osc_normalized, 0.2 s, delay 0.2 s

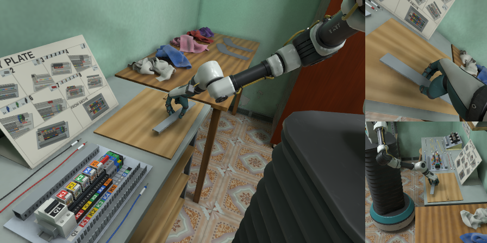R 302 -550 824, 0 0 -100, 84 -54 -1, 24, tips 15 28 124, 23 67 125, 6 66 125, -10 41 58, -21 40 52. Base. Camera 355 210 1322, -9 -81 -57, -99 3 11

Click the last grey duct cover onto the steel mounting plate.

[-0.049, 0.304, 0.015, -0.005, -0.002, -0.124, 0.82, 0.000, 0.000, 0.000, 0.000, 0.000, 0.000, 0.000, 0.000, 0.000, -0.006, 0.005, -0.004, -0.003, 0.008, -0.008, 0.000, 0.000, 0.000]
